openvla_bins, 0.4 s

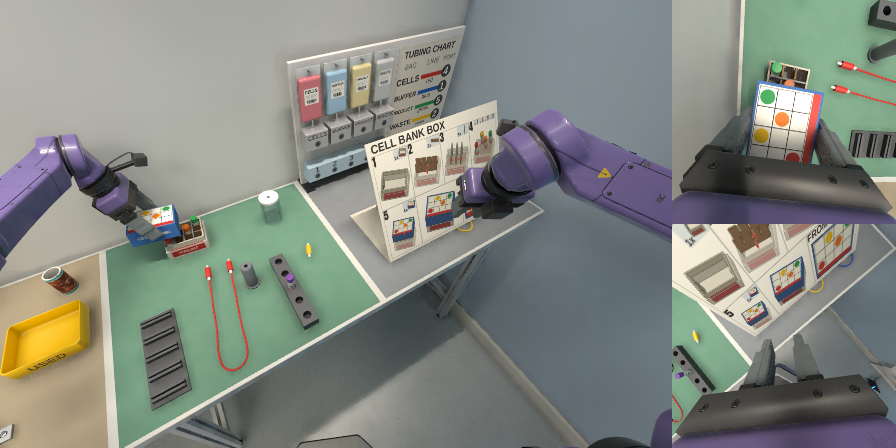R 247 -28 551, 1 29 96, 100 1 -1, 28. L -439 -5 702, 32 57 75, 43 62 -66, 82. Base. Camera 625, 0 -66 -75

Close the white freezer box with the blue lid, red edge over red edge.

128 128 128 128 128 128 76 151 121 136 128 129 127 152 128 128 128
